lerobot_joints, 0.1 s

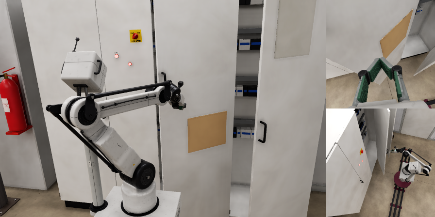R joints 30 -33 94 27 44 -35, 456 -153 1214, 78 -9 -62, -11 -99 0, 0. Torso joints 249. Base. Camera -993 -375 1695, 93 21 -31, 21 -98 -4
{"j1.pos": 29.7, "j2.pos": -33.2, "j3.pos": 94.2, "j4.pos": 26.8, "j5.pos": 44.0, "j6.pos": -35.1, "grip.pos": 0, "t1.pos": 249.4, "forward.pos": 0.0, "left.pos": 0.0, "turn_left.pos": 0.0}

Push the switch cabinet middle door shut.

{"j1.pos": 29.8, "j2.pos": -31.9, "j3.pos": 95.0, "j4.pos": 27.9, "j5.pos": 44.6, "j6.pos": -36.7, "grip.pos": 0, "t1.pos": 249.4, "forward.pos": 0.0, "left.pos": -0.2, "turn_left.pos": 0.0}
